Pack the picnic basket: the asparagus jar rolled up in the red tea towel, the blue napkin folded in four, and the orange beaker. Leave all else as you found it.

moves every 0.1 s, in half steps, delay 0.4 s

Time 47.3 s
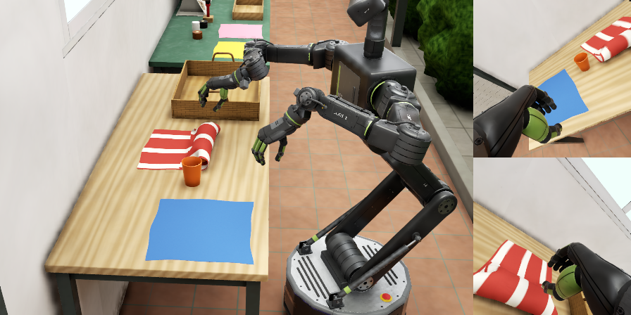C530 R479716711466594506408465516029t515524625i521569625m504570625r487570621l472572609e522691781 L527713615500600501600500506030t515475624i521430626m504430625r488430622l472428609e613675571

Rt508503500i501507501m500502501
Rt533519495i502524500m500517504r500508502l500502500
Rt549538482i503550491m500540502r499523502l497510500
Rt542554466i504558478m501568485r497552492l491532492
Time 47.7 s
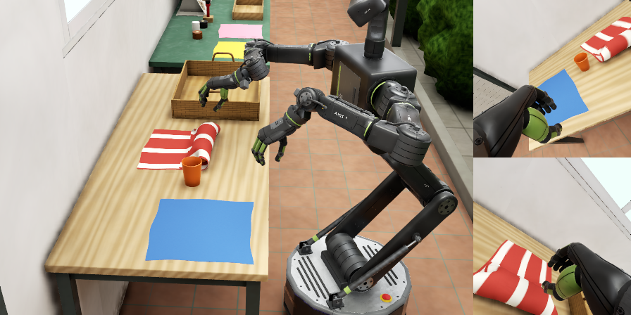C530 R479716711466594506408465516029t515524625i521569625m504570625r487570621l472572609e522691781 L528713614500600501600500506030t515475624i521430626m504430625r488430622l472428609e613675571

Rt513559456i504547473m501562474r496561478l490541482
Rt489545466r497543479l493533481
Rt490521482m500514488
Rt490508496i500503496m500505495r499509491l498508493
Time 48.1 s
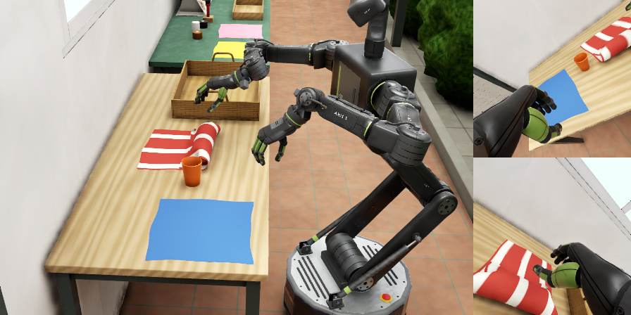C530 R479716711466594506408465516038t558550615i523608622m503600629r487587624l470579609e522691781 L528713614500600501600500506030t515475624i521430626m504430625r488430622l472428609e613675571

Ri500502497l498505495
R506518499501498502500l499503496
R513544497501496506500t498501500m500501499r500501499l500502497
R522574495502496511500i500502497
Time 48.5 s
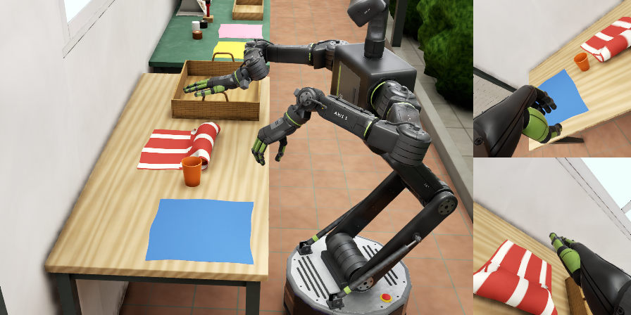C530 R479716711466594506408465516030t560602574i527643598m504652603r483641601l461620589e522691781 L528712615500600501600500506030t515475624i521430626m504430625r488430622l472428609e613675571

R526594494503494515500l500502498e510550502
R529604492502492517500t501500500e512554501
R529606492502494517500l499502497e512556493
R527604492501494515500t499500500e513554491
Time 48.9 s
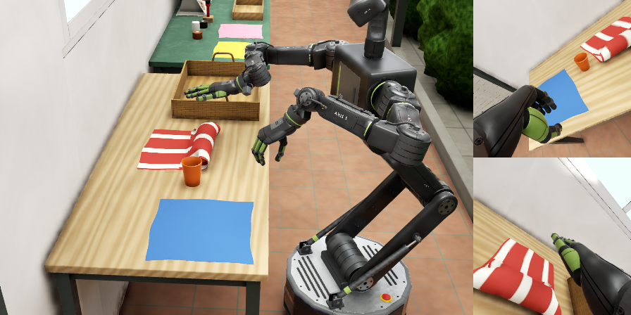C530 R481725710461592506409461514028t556604575i526642599m504654602r482645597l461621587e523697781 L528712614500600501600500506030t515475624i521430626m504430625r488430622l472428609e613675571

R524596493501494513500
R517580496502496509500
R508558500501498504500l500502498
R491536502
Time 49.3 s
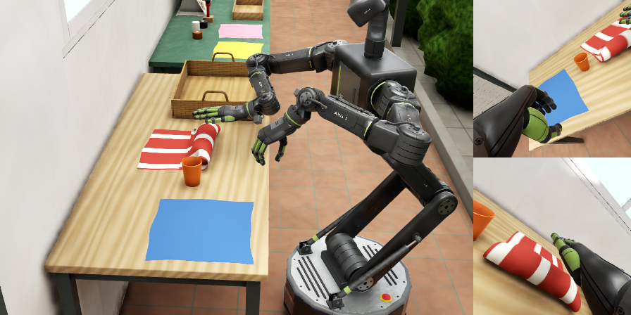C530 R486745709451587505413451509028t557603575i526641600m504654602r482645597l460622586e524706781 L528713615500600501600500506030t515475624i521430626m504430625r488430622l472428609e613675571

R474522504
R457514506i501501498l500502498e496490501
R444508509i502499501e493484502
R438504510e495484505
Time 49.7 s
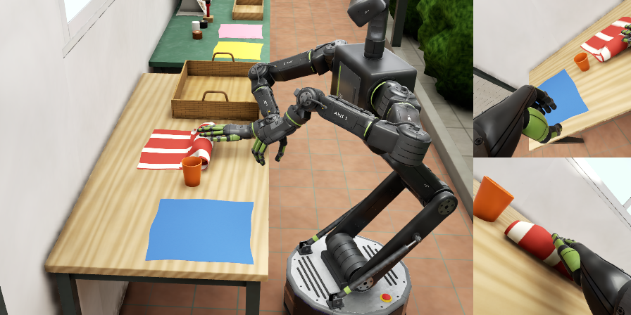C530 R488761708446584505416446507029t555604575i526642599m504654602r482645597l460622586e527715779 L528712614500600501600500506030t515475624i521430626m504430625r488430622l472428609e613675571

R436502509l500499500e495486503
R436502509t499500502i501501498e494484501
R438500510t499499503i501501497l499500499
R438500510t501498503
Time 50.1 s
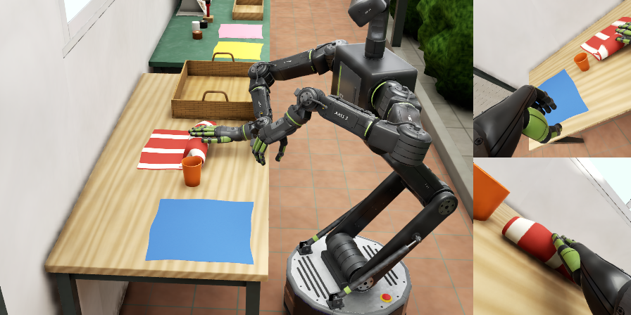C530 R478762708445583505417445507030t555604574i526645596m504654602r482645597l460625583e527714779 L528712614500600501600500506030t515475624i521430626m504430625r488430622l472428609e613675571

R436500509i500502497l499500499
R436502511t502497504l500501498
R436504511t503497504e491488486
R436504509t503497504l500502498e490488481
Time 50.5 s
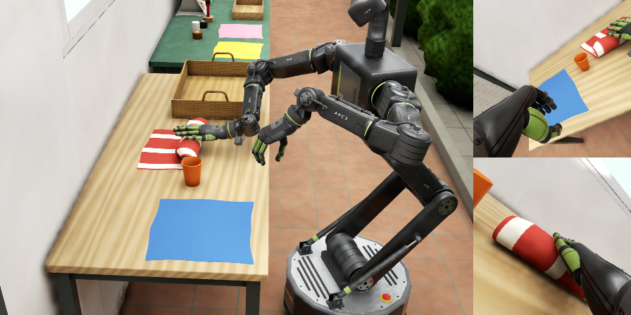C530 R463760709446584504416445507027t554606572i527642599m504654602r482645597l460622586e525711778 L528712614500600501600500506030t515475624i521430626m504430625r488430622l472428609e613675571

R437504507t502497503e491494477
R438504510t502497502l500502497e492496475
R438504510t502498501e492498471
R438506508t502499500l500501498e493500468
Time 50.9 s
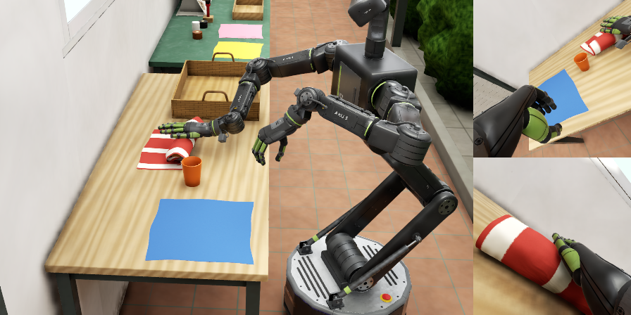C530 R450759710446584504416446507028t555604574i527642599m504654602r482645597l460621588e524709776 L528712615500600501600500506030t515475624i521430626m504430625r488430622l472428609e613675571

R437506507t502500499l499502498e494502464
R445504505t501501499e494502464
R456504504501500502500t501501499e496502466
R468504505t500501499l500501498
